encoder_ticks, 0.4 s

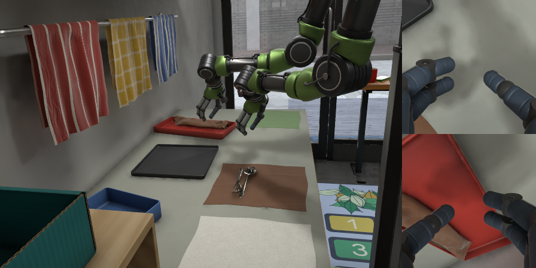R joints 9 12 76 -37 -92 -51, 558 -373 97, 33 -11 -94, 63 77 13, 30, tips 0 -24 146, 12 23 147, -12 23 147. L joints -47 7 80 45 -67 74, 378 -210 97, 27 -31 -91, -69 -73 4, 30, tips 0 24 146, 12 -23 147, -12 -23 147. Torso joints 763. Base. Camera 308 1026 515, 19 -93 -33, -98 -17 -6
2151,2181,2917,1632,1004,1463,30,0,-24,146,12,23,147,-12,23,147,1512,2126,2954,2563,1289,2891,30,0,24,146,12,-23,147,-12,-23,147,763,0,0,2048

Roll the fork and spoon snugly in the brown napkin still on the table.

2154,2180,2919,1633,1006,1460,30,0,-24,146,12,23,146,-12,23,146,1509,2127,2952,2561,1291,2893,30,0,23,146,12,-22,147,-12,-22,147,763,7,56,2012
